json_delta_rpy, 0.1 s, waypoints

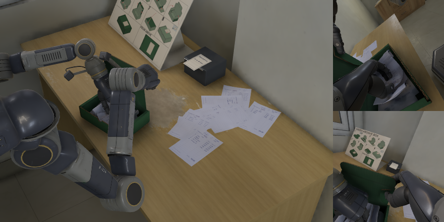R 543 -49 154, 16 42 -89, 98 0 17, 0, tips 14 43 121, 24 58 124, 7 58 123, -9 41 58, -21 39 52. L 487 38 17, 0 1 -100, -4 100 1, 14, tips 16 -34 122, 23 -64 124, 6 -63 124, -10 -40 62, -21 -40 56. Base. Camera -221 -884 1060, 54 51 -67, 68 -73 0

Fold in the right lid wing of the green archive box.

{"right": {"position": {"x": 0.6, "y": 1.3, "z": -0.7}, "rotation": {"roll": 0.0, "pitch": 0.0, "yaw": 0.1}, "thumb": {"thumb_x": 0.9, "thumb_y": 22.0, "thumb_z": -10.4}, "index": {"index_x": -2.8, "index_y": -13.5, "index_z": -5.3}, "middle": {"middle_x": -1.2, "middle_y": -11.6, "middle_z": -5.3}, "ring": {"ring_x": -0.6, "ring_y": 1.7, "ring_z": -1.8}, "little": {"little_x": -0.5, "little_y": 2.1, "little_z": -1.9}}, "left": {"position": {"x": 0.0, "y": 1.8, "z": -4.4}, "rotation": {"roll": 0.6, "pitch": 0.2, "yaw": 0.0}, "grip": 0.18, "thumb": {"thumb_x": -1.0, "thumb_y": 2.9, "thumb_z": 1.0}, "index": {"index_x": 0.1, "index_y": -0.6, "index_z": 0.7}, "middle": {"middle_x": 0.1, "middle_y": -0.8, "middle_z": 0.1}, "ring": {"ring_x": 0.1, "ring_y": -0.5, "ring_z": 0.0}, "little": {"little_x": -0.5, "little_y": -0.1, "little_z": 0.2}}, "base": {"forward": 0.1, "left": 0.1, "turn_left": 0.0}}
